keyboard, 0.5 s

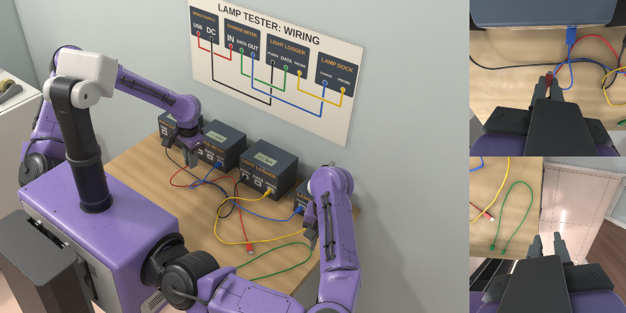R 210 947 770, 0 100 1, 93 0 -37, 26. L -140 1023 1167, 1 100 0, 63 -1 -78, 12. Base. Camera 1104, 0 65 76, 100 0 0

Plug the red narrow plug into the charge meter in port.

L> d1 f32 w55 q8 x5
